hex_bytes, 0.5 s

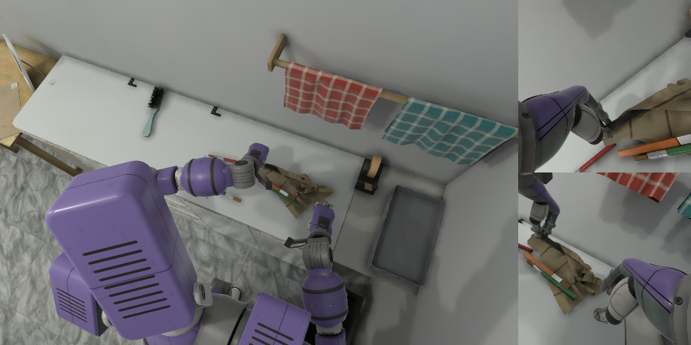R 92 1078 258, -8 96 25, 39 -20 90, 35, tips 15 22 124, 21 72 125, 4 72 125, -13 72 122. L -83 1075 454, -7 99 11, -35 8 -93, 5, tips 15 -35 125, 21 -54 126, 4 -55 126, -13 -47 122. Base. Camera 1965, -8 93 36, 100 8 0

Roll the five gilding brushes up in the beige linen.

800800800800800800A218008008008008008008008008008008008007FA7F57FB800800800FFF800800800800800800800800800800800800800800800
